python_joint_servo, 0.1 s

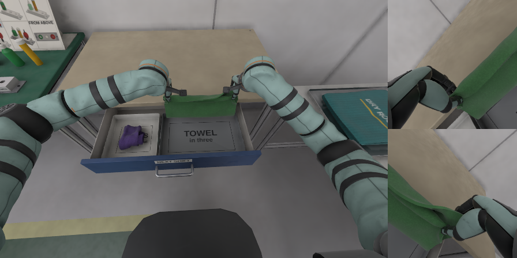R joints 48 39 -29 103 61 -105 79, 576 -183 202, 5 0 -100, 100 -3 5, 3, tips 13 29 105, 18 45 106, 3 44 105. L joints 72 39 -61 98 66 -95 99, 574 67 201, 5 0 -100, -100 3 -5, 6, tips 15 -31 103, 17 -51 105, 4 -49 105. Torso joints 238. Base. Head -3 49. Camera 139 -5 630, 55 -3 -83, -5 -100 1
right.servo_j([0.845, 0.673, -0.507, 1.805, 1.060, -1.838, 1.381])
right.gripper.move(0.003)
right.move_thumb(0.013, 0.029, 0.105)
right.move_index(0.018, 0.045, 0.106)
right.move_middle(0.003, 0.044, 0.105)
left.servo_j([1.261, 0.679, -1.073, 1.707, 1.151, -1.661, 1.722])
left.gripper.move(0.006)
left.move_thumb(0.015, -0.031, 0.103)
left.move_index(0.017, -0.051, 0.105)
left.move_middle(0.004, -0.049, 0.105)
torso.move(0.238)
base.move(0.000, 0.000, 0.000)
head.move(-0.051, 0.849)

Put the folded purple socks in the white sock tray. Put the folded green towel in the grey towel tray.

right.servo_j([0.784, 0.653, -0.552, 1.740, 0.971, -1.700, 1.293])
right.gripper.move(0.000)
right.move_thumb(0.017, 0.063, 0.088)
right.move_index(0.016, 0.023, 0.094)
right.move_middle(0.004, 0.035, 0.099)
left.servo_j([1.204, 0.637, -1.128, 1.641, 1.070, -1.590, 1.732])
left.gripper.move(0.000)
left.move_thumb(0.016, -0.052, 0.094)
left.move_index(0.017, -0.035, 0.099)
left.move_middle(0.004, -0.042, 0.102)
torso.move(0.237)
head.move(-0.052, 0.852)
